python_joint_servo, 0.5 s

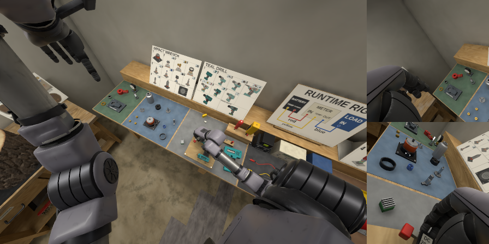R joints -20 13 113 6 -56 12, 372 -336 921, 0 1 -100, 100 -9 0, 22, tips 15 28 124, 22 65 125, 5 66 125, -12 42 56, -28 39 52. L joints 83 -23 67 163 115 -170, 621 -50 1498, 0 0 -100, -100 0 0, 96, tips 15 12 123, 26 -105 124, 5 -106 125, -16 -106 122, -40 -102 103. Torso joints 789. Base. Head -42 61. Camera 209 -44 1725, 36 -33 -87, -67 -74 0
right.servo_j([-0.350, 0.232, 1.969, 0.097, -0.977, 0.213])
right.gripper.move(0.022)
right.move_thumb(0.015, 0.028, 0.124)
right.move_index(0.022, 0.065, 0.125)
right.move_middle(0.005, 0.066, 0.125)
right.move_ring(-0.012, 0.042, 0.056)
right.move_little(-0.028, 0.039, 0.052)
left.servo_j([1.457, -0.408, 1.163, 2.837, 1.999, -2.967])
left.gripper.move(0.096)
left.move_thumb(0.015, 0.012, 0.123)
left.move_index(0.026, -0.105, 0.124)
left.move_middle(0.005, -0.106, 0.125)
left.move_ring(-0.016, -0.106, 0.122)
left.move_little(-0.040, -0.102, 0.103)
torso.move(0.789)
base.move(0.000, 0.000, 0.000)
head.move(-0.739, 1.061)

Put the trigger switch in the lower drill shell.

right.servo_j([-0.433, 0.017, 1.972, -0.468, -1.101, 0.893])
right.gripper.move(0.007)
right.move_thumb(0.018, 0.056, 0.113)
right.move_index(0.021, 0.049, 0.120)
right.move_middle(0.005, 0.054, 0.119)
right.move_ring(-0.011, 0.041, 0.057)
right.move_little(-0.027, 0.040, 0.052)
left.servo_j([1.457, -0.409, 1.164, 2.836, 1.999, -2.968])
